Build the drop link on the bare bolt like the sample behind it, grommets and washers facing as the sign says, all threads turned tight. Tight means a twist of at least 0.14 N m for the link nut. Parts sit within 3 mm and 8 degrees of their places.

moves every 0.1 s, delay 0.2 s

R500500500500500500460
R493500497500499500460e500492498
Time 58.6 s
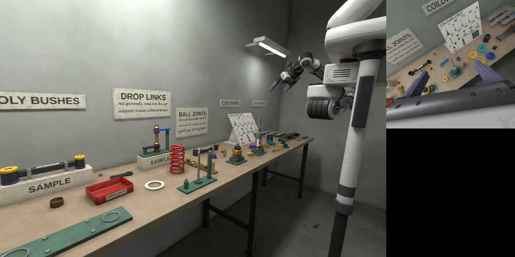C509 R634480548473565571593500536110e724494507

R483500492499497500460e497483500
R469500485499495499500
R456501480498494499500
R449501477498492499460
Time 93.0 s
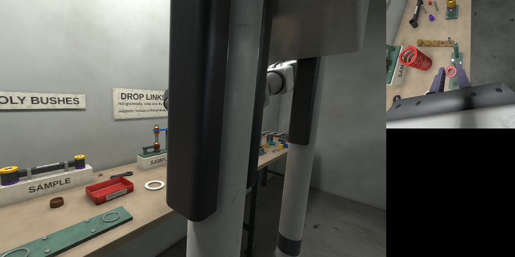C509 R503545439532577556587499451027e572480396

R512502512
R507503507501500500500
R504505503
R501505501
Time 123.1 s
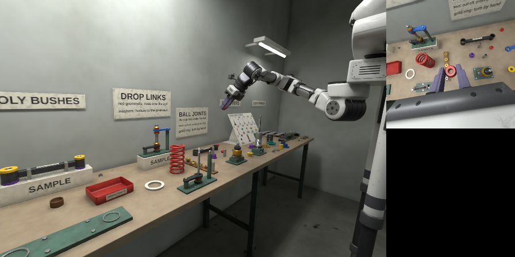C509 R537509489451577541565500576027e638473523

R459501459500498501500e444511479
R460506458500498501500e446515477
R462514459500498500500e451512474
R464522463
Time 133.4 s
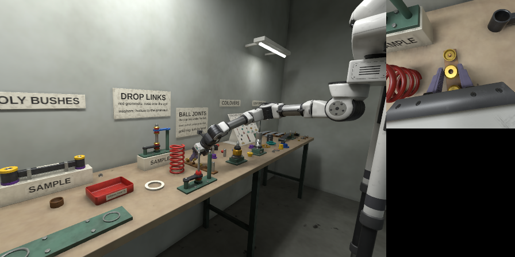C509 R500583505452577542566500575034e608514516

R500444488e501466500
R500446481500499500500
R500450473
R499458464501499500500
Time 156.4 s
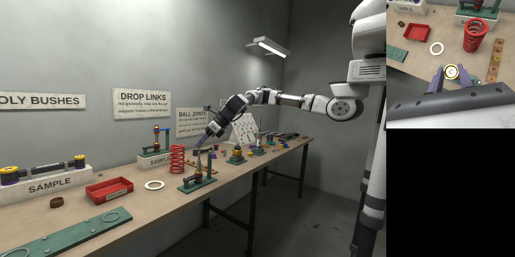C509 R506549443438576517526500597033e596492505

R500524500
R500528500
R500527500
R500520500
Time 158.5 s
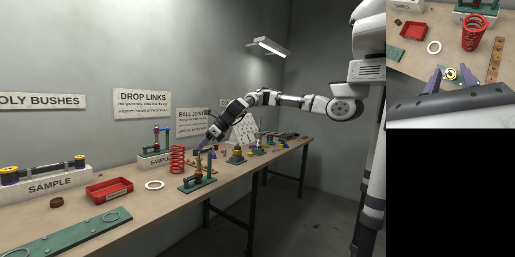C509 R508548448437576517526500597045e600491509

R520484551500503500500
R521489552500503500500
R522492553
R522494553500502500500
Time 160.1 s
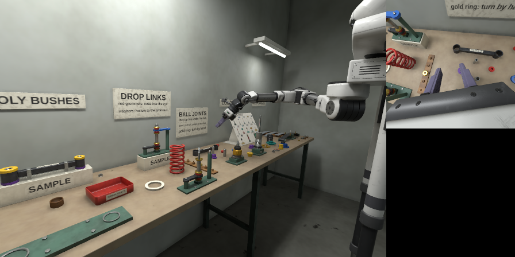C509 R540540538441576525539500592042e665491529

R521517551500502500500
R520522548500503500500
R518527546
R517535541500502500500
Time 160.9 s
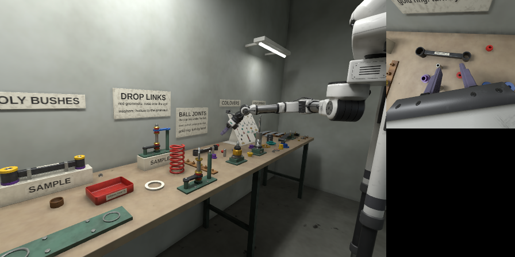C509 R553564575442577527543500590042e672508529

R501528502
R500516501
R500508500
hold
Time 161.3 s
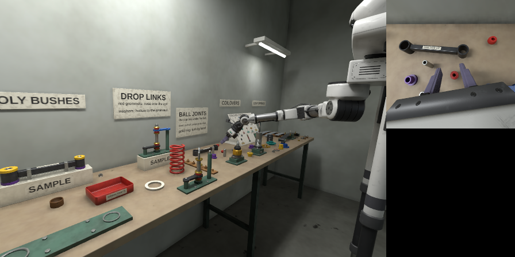C509 R553577577442577528544500590042e671515529

hold
hold
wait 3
R502511500
R503522500
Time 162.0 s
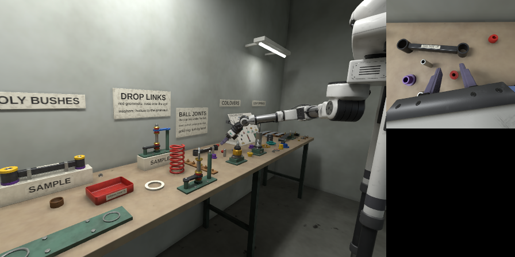C509 R553577576442577528544500590042e671516529

R502528500
R501527500
R500521500
R500515499
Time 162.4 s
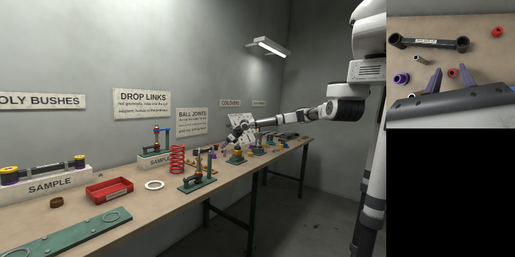C509 R554588577442577528544500590042e670521528

R500507500
hold
R500500500
R500500500501500500460
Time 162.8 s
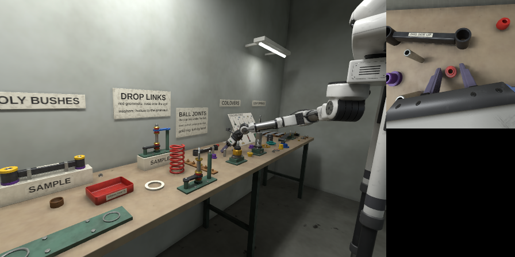C509 R554591577442577528544500590042e670523528

R500500500500500500460
R500500500500500500460
hold
R500500500500500500473
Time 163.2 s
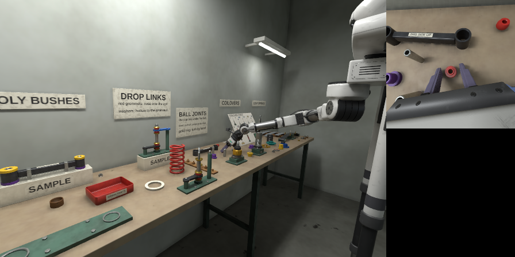C509 R554591577442577528544500590027e670523528

hold
hold
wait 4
R500489500
R500476499
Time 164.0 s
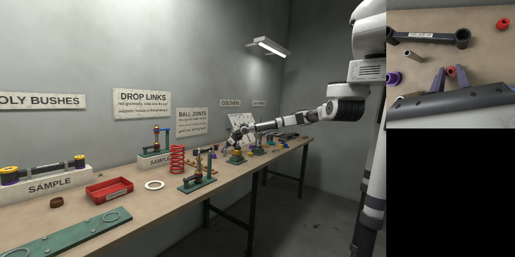C509 R554591577442577528544500590027e670523528

R499461497
R497452494
R495447489
R492448483
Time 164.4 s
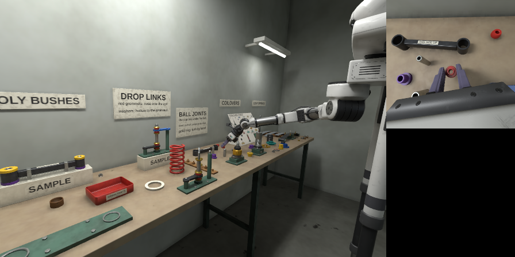C509 R554577575442576528544500590027e672516529

R489452476500499499500e499468502
R486457471500498499500
R483462465500498500500
R481468460500498500500
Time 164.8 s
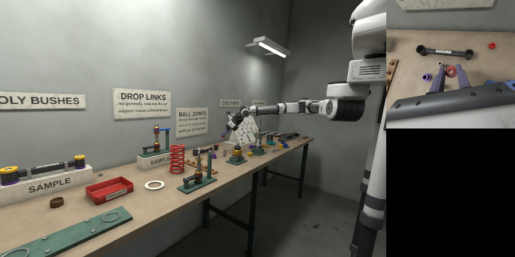C509 R550556566442577528543499590027e672503530

R479473457500498500500
R478478455500498500500
R478482453500498500500
R478486451500498500500
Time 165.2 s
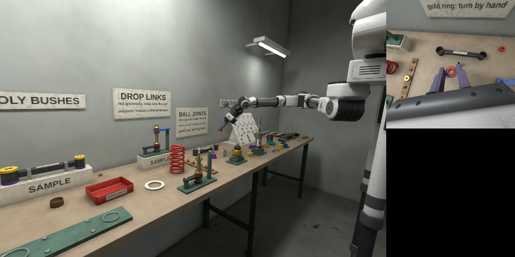C509 R542544547441577526540499592027e667495530

R477490450499497500500
R476493450
R476496450500498500500
R477498450500497500500
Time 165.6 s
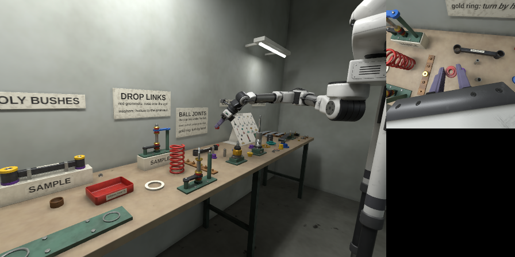C509 R533539526441577524537500593027e657491530

R477499450500497500500e465493497
R476499450500498500500e463493496
R476500449500498500500e461495494
R477501450500497500500
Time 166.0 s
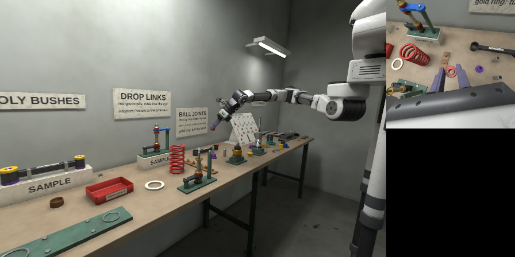C509 R524539504440577522534499594027e642488528

R477502450
R477502450500498500500
R476502450500498501500
R477502450500497501500
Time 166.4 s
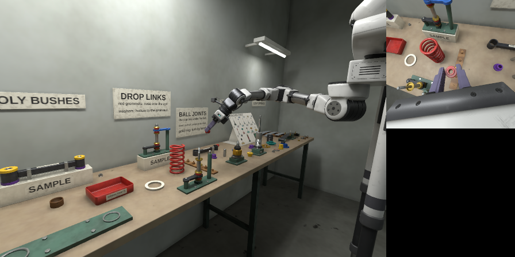C509 R515539482439577520531499595027e625488523

R477503450500497500500
R477504450
R478506453500498500500e460501475
R481508459e466503477
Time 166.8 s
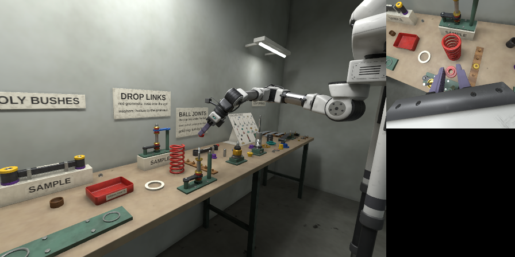C509 R507541461439577518528499596027e607489514

R487509473500498500500e478504484
R493509485
R497506495
R499503498
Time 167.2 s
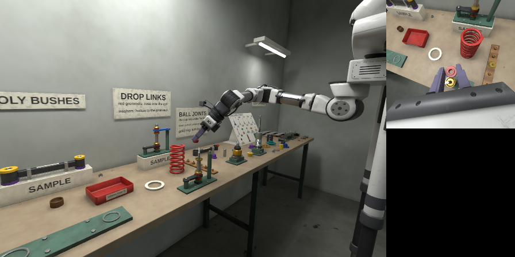C509 R501544448438577517526499597027e597490506

R500502499
hold
hold
hold
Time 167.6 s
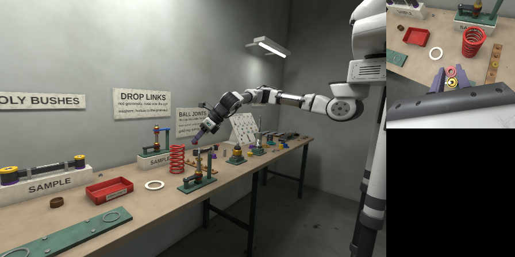C509 R501545447438577517526499597027e597491506

hold
R507499494
R512498489
R512499489
R508501492
R504504496
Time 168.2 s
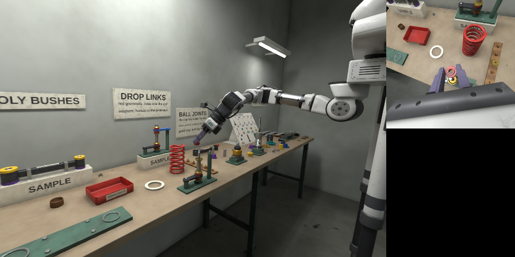C509 R504545445438577517526499597027e597490506

R501506498
R500508500
R500509500
R500516500
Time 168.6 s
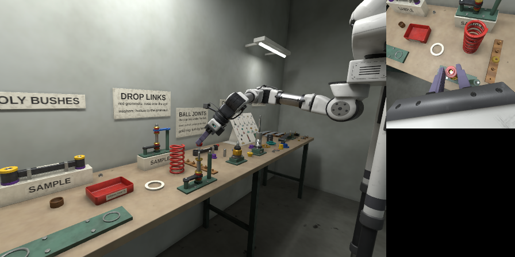C509 R506546443438577517526499597027e596491505

R500523500
R500527500
R500525500
R500520500
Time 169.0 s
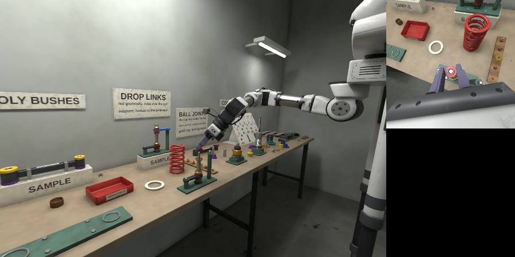C509 R506554443438577517526499597027e595496505

R500513500
hold
R500501500
hold
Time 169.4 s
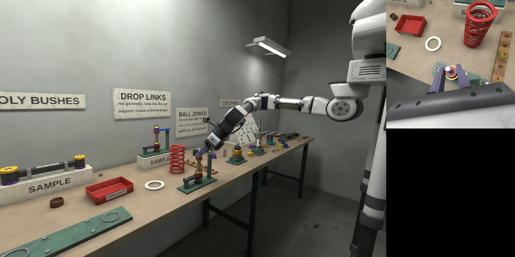C509 R506562443438577517526499597027e595500505

hold
R500501500500500500515
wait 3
R500500500
hold
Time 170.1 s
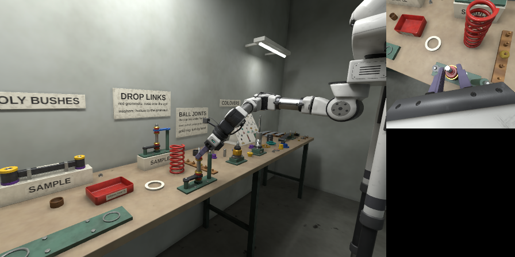C509 R506562443438577517526499597042e595500505

R500493500
R500483500e502488501
R502470504500501500500e505480502
R505458509500503500500e509475504
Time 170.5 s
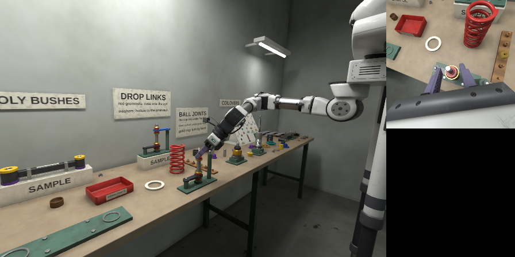C509 R506559443438577517526499597042e595498505

R511458521499508499500e515475508
R518466535499513499500
R524477545499516499496
R527485549500517498500
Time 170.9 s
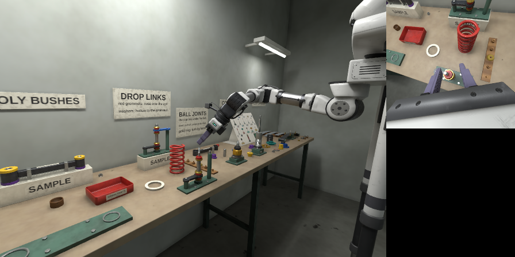C509 R510543452441577523536500593042e601488509

R528490551500518498500
R528492551499518499500
R528494551499518499500
R528496551499518498500
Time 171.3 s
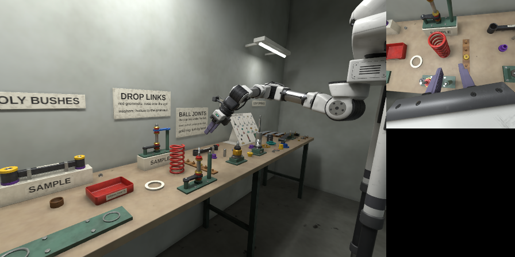C509 R519538471449579534555500583038e610485515

R528497551499518498500
R529498551499519499500
R529499551499519499500
R529500551499518499500
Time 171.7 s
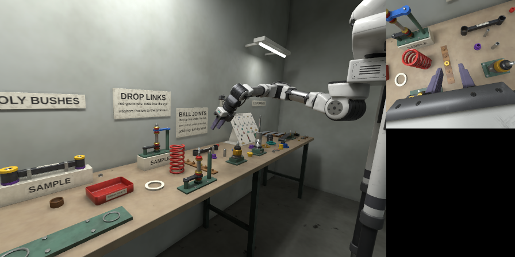C509 R532536496462580546577500563038e627483523

R529501550499518499500
R530501550499518499500
R529500550499518499500
R529500550498518499500
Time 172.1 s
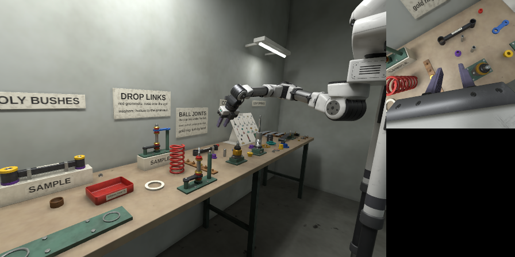C509 R542536515475582552590500544038e636483525

R529501550498519499500
R530501549499519500500
R529501549499518500500
R529502549499518500500
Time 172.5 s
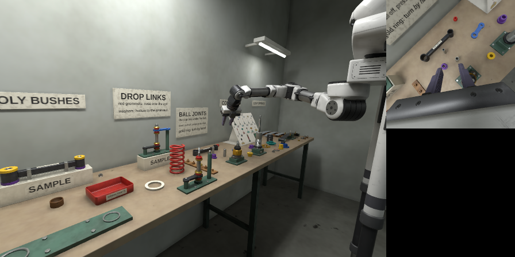C509 R553536537490583554598500518038e646484528

R529505549499518500500
R529508548499518500500
R528510547498518500500
R527512547499517500500
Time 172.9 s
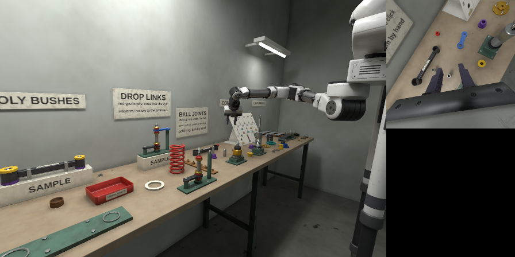C509 R565538558505584554600500491038e652485528

R527516546499517501500
R527520544499517501500
R525525542499516500500
R523531539499514500500
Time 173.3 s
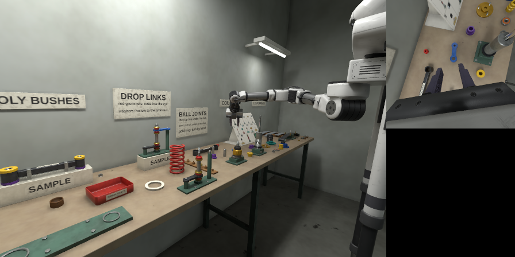C509 R576544578517586548594500466038e654489529

R519539533500512501500
R515545526500510501500
R510548518500507500500
R505548511500504500500
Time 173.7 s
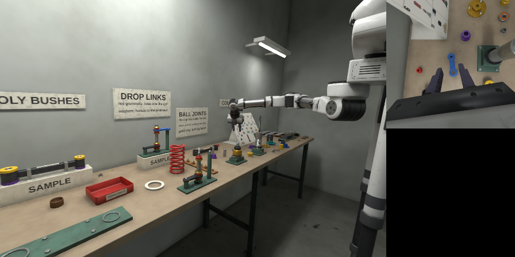C509 R585561595527587542584500446038e650500530

R502541505
R500527501
R499515499
R499507499
